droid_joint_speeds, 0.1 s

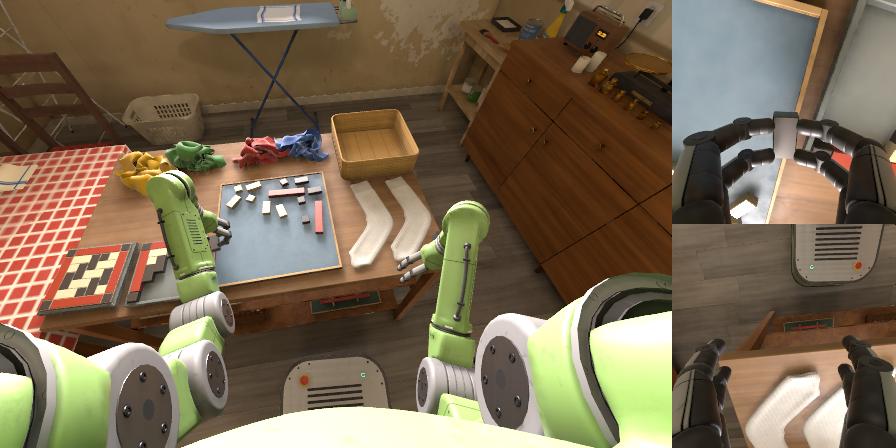R joints 17 -39 64 89 65 -154 -42, 359 -285 71, 0 0 -100, 0 100 0, 126, tips 18 -74 147, 18 74 147, -18 74 147, -18 -74 147. L joints 19 13 22 79 119 149 27, 515 345 48, 0 0 -100, -28 96 0, 20, tips 18 19 130, 18 -17 131, -18 -17 131, -18 19 131. Torso joints 688. Base. Camera 103 -5 741, 55 -4 -84, -8 -100 0

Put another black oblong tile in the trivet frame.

[0.00, 0.00, 0.00, 0.00, 0.00, 0.00, 0.00, 0.00, 0.000, 0.000, 0.000, 0.000, 0.000, 0.000, 0.000, 0.000, 0.000, 0.000, 0.000, 0.000, 0.33, 0.08, 0.05, -0.14, 0.07, -0.08, -0.49, 0.96, 0.000, 0.000, 0.000, 0.000, 0.000, 0.000, 0.000, 0.000, 0.000, 0.000, 0.000, 0.000, 0.000, 0.000, 0.000, 0.00]
